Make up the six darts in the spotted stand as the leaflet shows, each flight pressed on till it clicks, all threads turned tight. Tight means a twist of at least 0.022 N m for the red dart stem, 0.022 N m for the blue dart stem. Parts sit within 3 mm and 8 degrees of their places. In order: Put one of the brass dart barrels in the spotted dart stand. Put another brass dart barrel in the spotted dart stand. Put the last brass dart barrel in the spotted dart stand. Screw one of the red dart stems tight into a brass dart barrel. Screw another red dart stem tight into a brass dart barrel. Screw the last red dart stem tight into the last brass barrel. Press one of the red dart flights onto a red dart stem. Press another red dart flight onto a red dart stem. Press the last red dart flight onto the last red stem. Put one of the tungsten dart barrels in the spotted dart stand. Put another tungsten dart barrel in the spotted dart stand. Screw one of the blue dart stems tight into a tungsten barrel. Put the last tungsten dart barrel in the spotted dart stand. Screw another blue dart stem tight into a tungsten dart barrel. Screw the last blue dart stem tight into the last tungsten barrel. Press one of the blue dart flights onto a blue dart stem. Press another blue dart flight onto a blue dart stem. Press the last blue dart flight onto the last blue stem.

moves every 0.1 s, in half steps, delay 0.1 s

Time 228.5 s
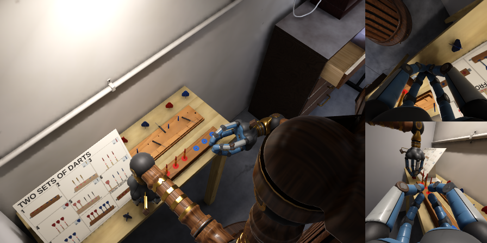C557 R540824433409500458463547580021t500480679i520500679m500521679r479500679e659766398 L481841384505600505438507422005t500512679i512500679m500488680r488500679e552767305

R412430490585470549500 L568448479539470451500
R411430492583472555500 L564442498540468442500
R417432493575472557500 L553432525541470438500
R430444495561476552500 L541426546537474436500
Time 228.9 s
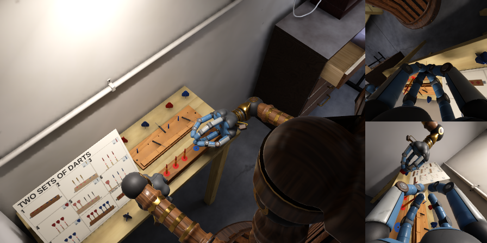C557 R519807431422500437441467574022t500479679i520500679m500521679r479500679e639767405 L497826385539584539470551419005t500513679i512500679m500488680r488500679e555766299

R443454497546482542500 L533424557534476433500
R463468497531488529500 L522426566533478431500
R481480496519492518500 L510434570532482430500
R495490497509496508500 L493446573528486432500
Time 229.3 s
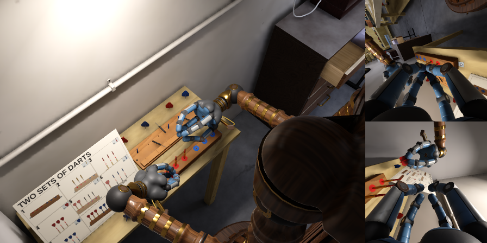C557 R510801431429500430446437556022t500479679i520500679m500521679r479500679e628766408 L502811397561551560510571430005t500513679i512500679m500488680r488500679e551767309

L479456576524490437500
L473468567520494446500
R502500501 L476478552517496458500
L485484536512498472500
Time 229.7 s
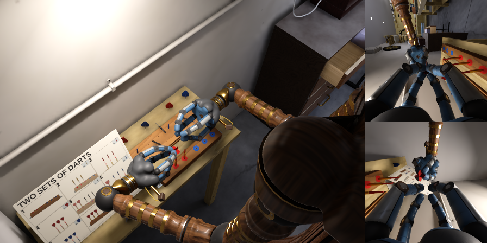C557 R509800430429500429447435554022t500479679i520500679m500521679r479500679e627766408 L498802413571510570546569443005t500513679i512500679m500488680r488500679e540766326

L492490521506500485500
L500494507502500494500
hold
hold
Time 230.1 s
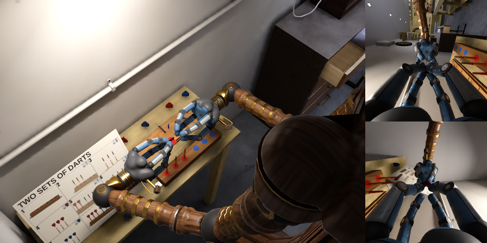C557 R509800431429500429446435554022t500479679i520500679m500521679r479500679e627766408 L496800417571500570553565446005t500513679i512500679m500488680r488500679e537765330

hold
hold
hold
Li492499495m500510494r508500496
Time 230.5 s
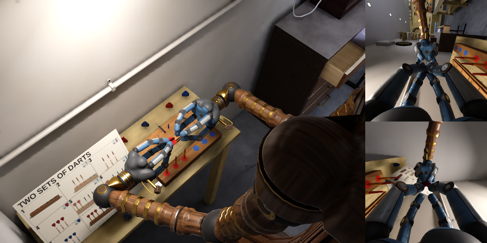C557 R509800431429500429447435554022t500479679i520500679m500521679r479500679e627766409 L496800417571500570553566446005t500513679i512500679m500488680r488500679e537765330

hold
R504498501
hold
hold
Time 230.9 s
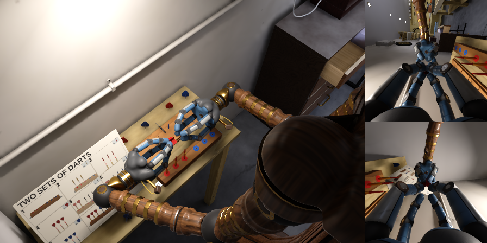C557 R510800431429500429447435554022t500479679i520500679m500521679r479500679e627766409 L496800417571500570553566446005t500513679i512500679m500488679r488501679e537765330

hold
R498498489498502499500
R492498480497504498500
R484498474
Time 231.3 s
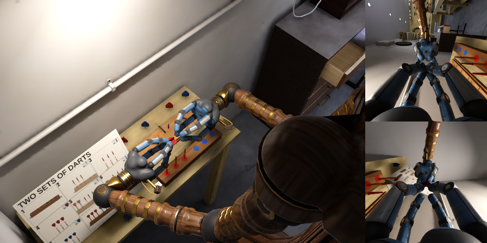C557 R508800429428499430447436555022t500479679i520500679m500521679r479500679e629767408 L496800417571500570553566446005t500513679i512500679m500488679r488501679e537765330

R479498474
R480498479
R487498484
hold
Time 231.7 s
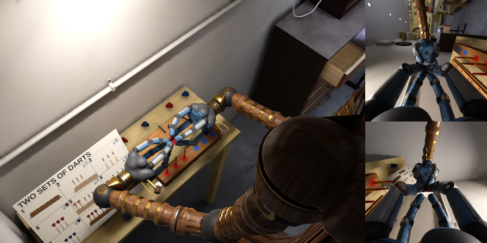C557 R504800424428499430447436556022t500479679i520500679m500521679r479500679e628766407 L496800417571500570553566446005t500513679i512500679m500488679r488501679e537765330

R501500498500502500500
L503498499
R504498498
Rt500503500i496500500m500497500r503500500
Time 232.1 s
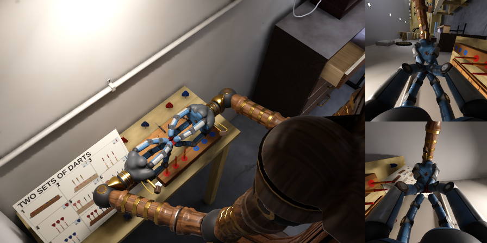C557 R504800424428499431447436556022t500479679i520500679m500521679r479500679e629767407 L496800417571500570553566446005t500513679i512500679m500488679r488501679e537765330

Rt500505500i494500500m500494500r505500500
Rt500505500i494500500r505500500
Rt500505500i493500500m500494500r506500500
Rt500505500i493500500m500494500r506500500
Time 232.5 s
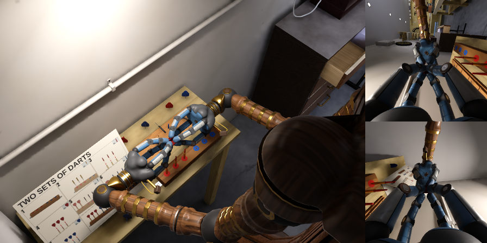C557 R504800424428499431447436556010t500485679i514500680m500515680r484500679e629767407 L496800417571500570553566446005t500513679i512500679m500488679r488501679e537765330

Rt500505499i493500499m500494499r506500499
Rt500502499i495500497m500496498r504500498
Rt500505496i489500493m500490494r509500494
Rt500509494i484500490m501485491r514500491
Rt500510494i483500489m501484490r516500490
Rr515500491
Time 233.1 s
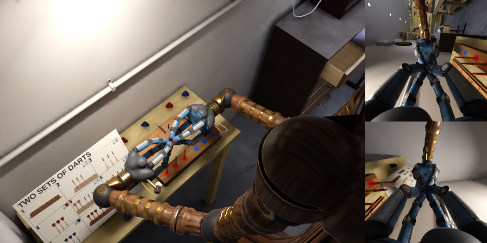C557 R504800424428499431447436556004t500488678i511500679m500512679r488500679e629767407 L496800417571500570553566446005t500513679i512500679m500488679r487501679e537765330

Ri484500490
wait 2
L499498497t500498499i496500498m500505498r504500498
L499498494t500499500i499500500m500501500r501500500
Lt500501500i501500500m500499500r499500500
Lt500501499i502500499m500499499r498500499
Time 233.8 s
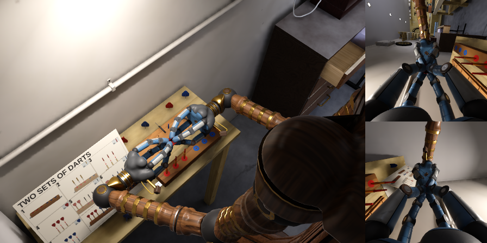C557 R504800424428499431447436556004t500488678i511500679m500512679r488500679e629767407 L496800417571500570553566446007t500514679i513500679m499487680r486501680e537765330

Lt500502499i502500499m500498499r498500499
Lt500503500i503500500m500497500r497500500
Lt500508500i507500500m500491499r493500500
Lt500506500
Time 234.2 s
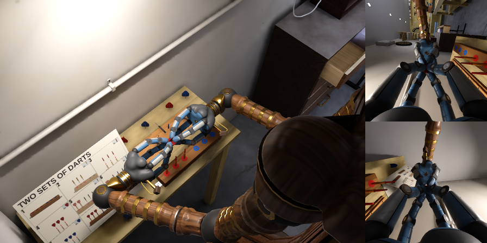C557 R504800424428499431447436556004t500488678i511500679m499512679r488500678e629767407 L496800416571500570553566446015t500518679i517500678m499483679r483501679e537765330

Li505500501m501495500r496499500
hold
hold
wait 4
R506500502506500495500 L497500493
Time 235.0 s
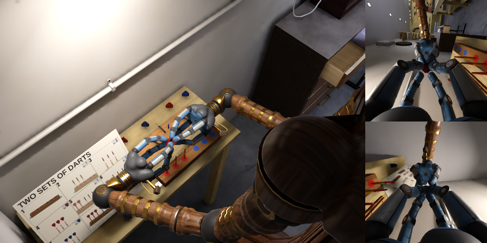C557 R504800424428499431447436556004t500488678i511500679m499512679r488500678e629767407 L496800416571500570553566446024t500522679i522500679m500478679r479500679e537765330

R511500505514500487500 L489500485
R514502507524500480500 L478502475498498503500
R518504510531498473500 L473506469494498508500e483498496
R513506502538498466500 L465514463489496519500e489500485
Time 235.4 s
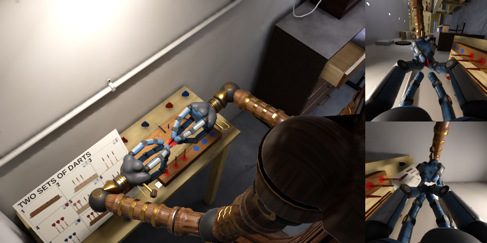C557 R506801426430521432437437545004t500488678i511500679m499512679r488500678e633767406 L491801412570503571552566446024t500522679i522500679m500478679r479500679e535765330

R503512485548498458500 L454528454481492538500
R491514472554496454500 L449540447471490553500
R482514463556496451500 L447546446466492557500
R477514460554496450500i484499490m502486492r514500492 L446548448463494557500
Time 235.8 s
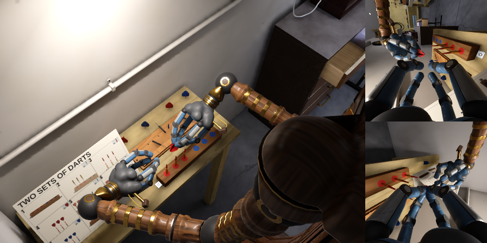C557 R505807422446566448417449522004t500488678i511500679m499512679r488500678e633767404 L479811401558539571532570436024t500522679i522500679m500478679r479500679e537766324

R472512459554496450500 L446550448460498558500
R470510460554496450500 L445548450458500554500
R468506458554496450500 L449546455457504548500
R470504462547496453500e386470475 L457542460460506543500
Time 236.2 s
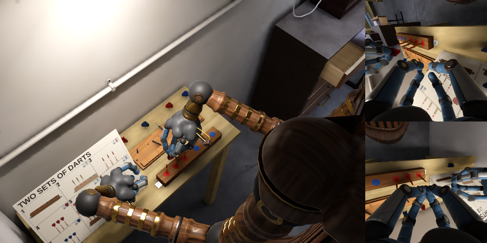C557 R500810415478595479402478505004t500488678i511500679m500512679r488500678e614764402 L466823390535577553506555417024t500522679i522500679m500478679r479500679e541766321

R476504468539496461500 L467534467466506535500
R487506474528496471500 L477524477473506525500
R496512485516498484500 L487514486481504516500
R502514494 L495506494489502509500
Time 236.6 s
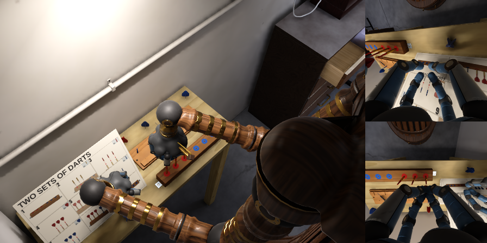C557 R496812410500600500400500501004t500488678i511500679m500512679r488500678e599760399 L458830384521591536493538408024t500522679i522500679m500478679r479500679e542766321

hold
hold
hold
hold
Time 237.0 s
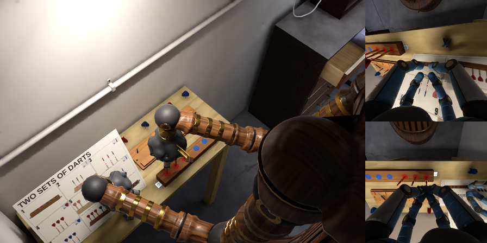C557 R496813410500600500400500501004t500488678i511500679m500512679r488500678e599760398 L458830383519592534492536407024t500522679i522500679m500478679r479500679e542766321

R498502499503500499500
R500504500504500501500
R502504501
R503504499
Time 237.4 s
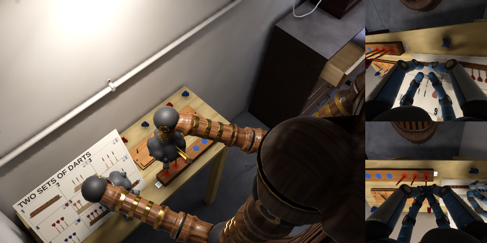C557 R496814410500600502400500500004t500488678i511500679m500512679r488500678e599760398 L458830383520592534492536407024t500522679i522500679m500478679r479500679e542766321

R503506499
R503506499
hold
hold
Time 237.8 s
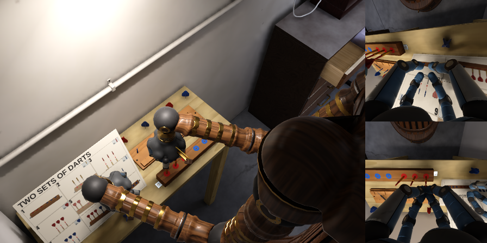C557 R496815410500600502400500500004t500488678i511500679m500512679r488500678e599759398 L458830383519592534492536407024t500522679i522500679m500478679r479500679e542766321

R504508501
R504512501
R506516499
R506518499
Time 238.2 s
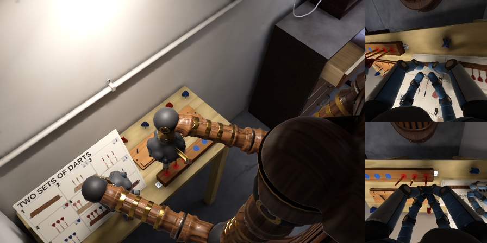C557 R495816410500600502400499500004t500488678i511500679m500512679r488500678e599759398 L458830383519592534492536407024t500522679i522500679m500478679r479500679e542766321

R504518501
R504514501
hold
hold
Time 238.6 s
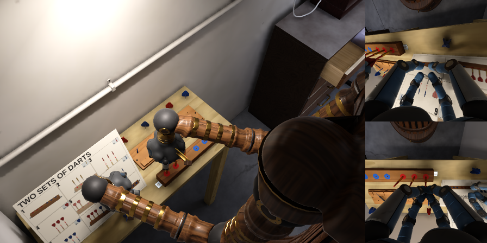C557 R495817410499600502400499500003t500488678i511500679m500512679r488500678e599759398 L458830383519592534492536407024t500522679i522500679m500478679r479500679e542766321

hold
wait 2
R507506500t500506497i489500494m501491495r509500495
R507500500t500501499i497500499m500498499r502500499
Rt500499500i501500500m500501500r499500500
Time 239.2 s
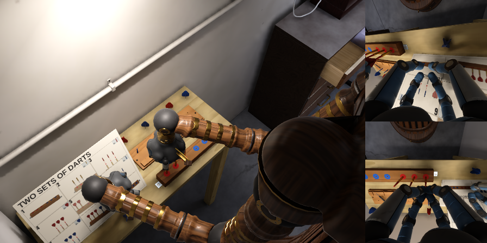C557 R496817410500600502400500500005t500488678i512500679m500512679r487500678e599760398 L458830383520592534492536407024t500522679i522500679m500478679r479500679e542766321

Rt500499500i501500500m500501500r499500500
Rt500498500i502500500m500502500r498500500
Rt500497500i502500500m500502500r497500500
Rt500492500i509500499m500508500r492500500
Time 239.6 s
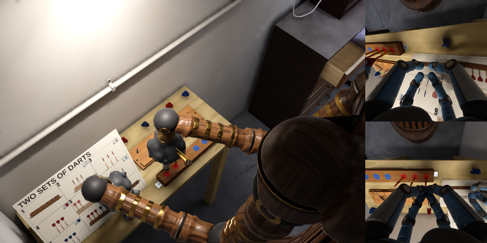C557 R496817410500600502400500500009t500485678i514500679m500514679r485500678e599760398 L458830383519592534492536407024t500522679i522500679m500478679r479500679e542766321

Rt500490500i513500499m500511500r489500500
Rt500493500i510500500m500508500r493500501
Ri504500501
R503494499t500503501i498500501m500498501r502500501 L504498501i499500500m500501500
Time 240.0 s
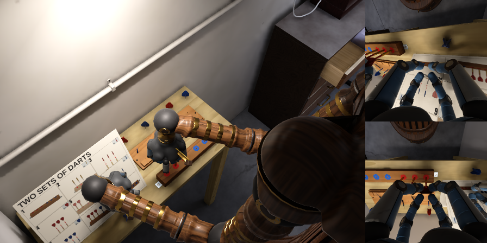C557 R496817410500600502400500500027t500476678i524500678m500523679r477500679e599760398 L458830383520592534492536407024t500522679i522500679m500478679r479500679e542766321

R503482499t500502500i497500499m500497499r503500499 L511494512498492499500t500499500
R503470502499502504500t500506498i491500496m500491496r509500496 L519488528496480499500
R519464511493516514500t500501499i497500499m500498499r503500499 L532478552493464500500
R543464522486534524500t500504499i495500498m500495498r505500498 L545468572493450500500
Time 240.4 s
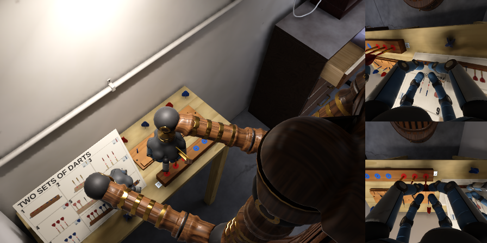C557 R496813411497600501400497503018t500481678i519500677m500518677r482500677e603761399 L460828387516593534503534406022t500521679i521500679m500479679r479500679e545767319

R559470534477546530500t500499501i503500502m500503502r497500502 L548466582493444500500
R568478540469552534500t500501500i499500500m500499500r501500500 L545468580496444499500
R569484541464556538500t500498501i503500502m500504502r496500502 L539472581498444499500
R571484542457556538500 L528478585500442500500
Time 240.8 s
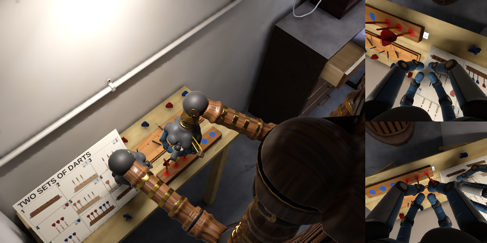C557 R507807417472595489411478539017t500481678i519500678m500518678r482500678e630767402 L470822405502594533541529414022t500521679i521500679m500479679r479500679e549767317

R574482544449556535500 L521484592500440500500
R577482546442556535500 L514490600503438499500
R579484547434554535500 L505494605507436500500
R579484548430548531500e615480475 L496500604509434501500
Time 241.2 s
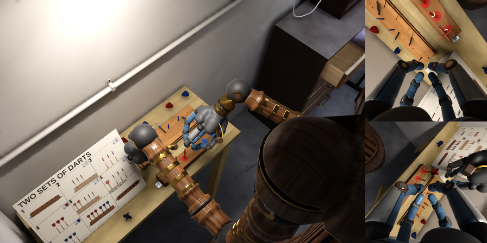C557 R522802426441576474442483580021t500480679i521500679m500521679r479500679e661766400 L473819426488594531576529441022t500521679i521500679m500479679r479500679e546766326

R577484544427540528500 L487508596512432504500
R572486543429536526500 L480516586515432503500
R571486542425530524500 L464534555518432503500
R571488542421524523500 L445554520519432504500
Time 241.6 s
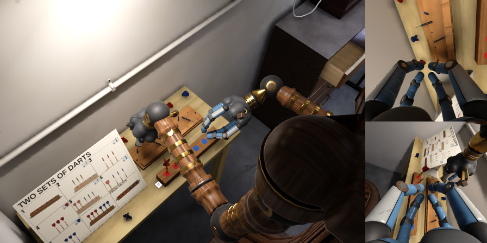C557 R538798435419544462469522593021t500480679i521500679m500521679r479500679e675762393 L469822447471592528594533489022t500521679i521500679m500479679r479500679e542764338

R566486538424518522500 L438564498521440505500
R559488534433512519500 L443562487519452504500
R545490526445506516500 L458550488515468503500
R530494516463502511500 L475534495508486503500
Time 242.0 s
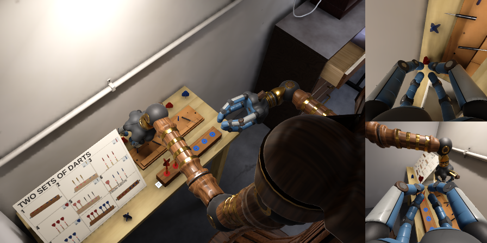C557 R551794442410510458473563573021t500480679i521500679m500521679r479500679e674762390 L457835448459587525589533532022t500521679i521500679m500479679r479500679e541763342

R516496509479500505500 L486520495
R506498502 L493508495
R501500498499500502500 L498502496500500500500
L501498496
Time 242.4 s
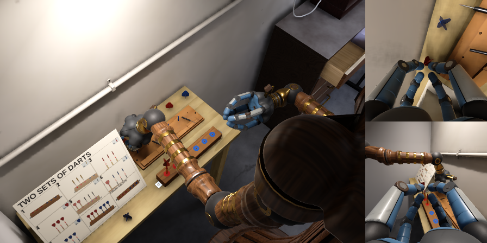C557 R554793444409501458471571564021t500480679i521500679m500521679r479500679e673762390 L454839448457587526587533536022t500521679i521500679m500479679r479500679e540763343

hold
R502498497
hold
hold
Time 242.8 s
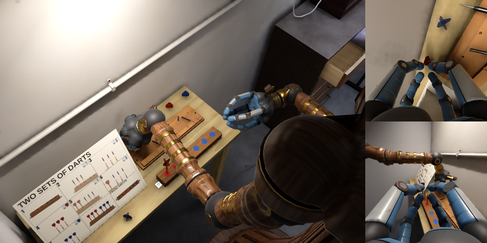C557 R554793444409500458470571564021t500480679i521500679m500521679r479500679e673762390 L454839448457587525587533536022t500521679i521500679m500479679r479500679e540763343

hold
R498500496 L498500496
hold
hold
hold
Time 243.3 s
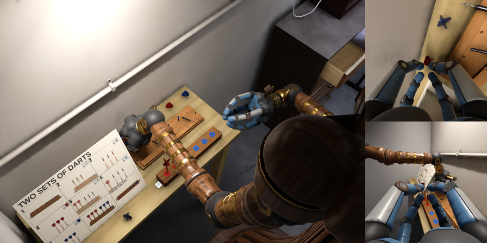C557 R554793444409500458470571564021t500480679i521500679m500521679r479500679e673762390 L454839447457587525587533536022t500521679i521500679m500479679r479500679e540763343

L492506504
L485516511
L483528515
R499498497 L485534511
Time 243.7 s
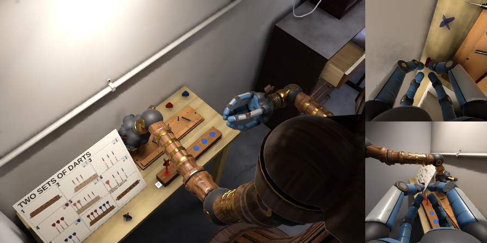C557 R554793444409500458470571564021t500480679i521500679m500521679r479500679e673762390 L451843450457587525587533536022t500521679i521500679m500479679r479500679e538761347

L489530505
L494522501
L498510499
hold
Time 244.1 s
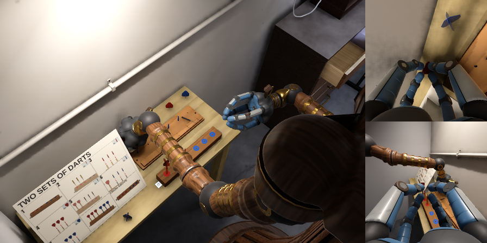C557 R554793444409500458470571564021t500480679i521500679m500521679r479500679e673762390 L449848451457587525587533536022t500521679i521500679m500479679r479500679e536760349

hold
hold
Lt500498500i497500500m500503500r503500500
Lt500496500i494500500m500505500r505500500
Lt500496501m500506500r505500500
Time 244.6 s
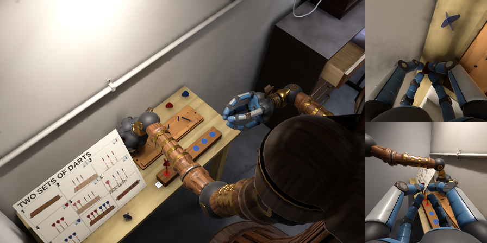C557 R554793444409500458470571564021t500480679i521500679m500521679r479500679e673762390 L449848451457587525587533536020t500520679i519500679m500480679r480500679e536760349

Lt500496501i494500500m500506500r506500500
Lt500495500i494500500m500506500r506500500
Lt500494499i494500499m500506499r506500499
Lt500498499i496500498m500504498r503500498
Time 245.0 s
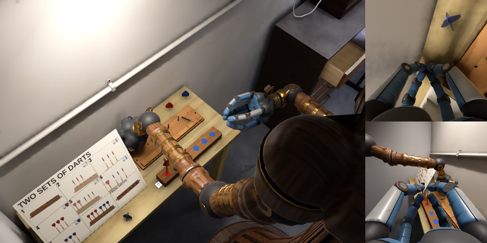C557 R554793444409500458470571564021t500480679i521500679m500521679r479500679e673762390 L449848451457587525587533536008t500514680i514500681m500486680r486500680e536760349

Lt500496497i492500495m499508495r508500495
L499500497t500495497i490500494m499510494r509500495
Lt500495497i491500495m500509495
Lm500508495r508499495
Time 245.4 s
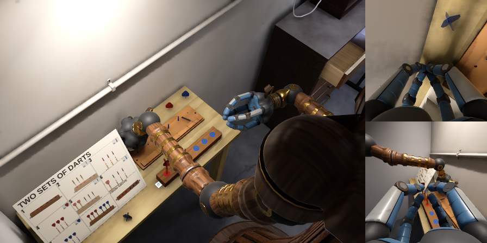C557 R554793444409500458470571564021t500480679i521500679m500521679r479500679e673762390 L449848451457587525587533536006t500513679i512500679m500487679r486501679e536760349

hold
hold
R502486501500498500500 L503486495
R502468504 L511472495501500498500
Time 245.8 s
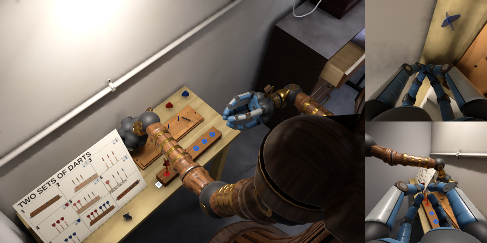C557 R554793444409500458470571564021t500480679i521500679m500521679r479500679e673762390 L449848451457587525587533536006t500513679i512500679m500488679r486500679e536760349

R503442509498496499500e502500511 L530464502507502490500
R507418515498492499500 L551460511513506477500
R508398520500490500500 L573462524520510465500
R506388523499490502500 L589464533525516454500
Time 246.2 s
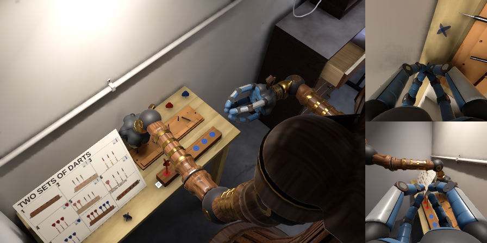C557 R555779447411501454468571562021t500480679i521500679m500521679r479500679e672763392 L458840453468589532591520535006t500513679i512500679m500488679r487500679e539762344

R497386522497490501500 L597460526531520448500
R485392519497488501500 L596452513535520446500
R449418504497488501500 L591446488537522450500t500496498m500507496r508498496
R412454490497488501500 L588438468540522452500
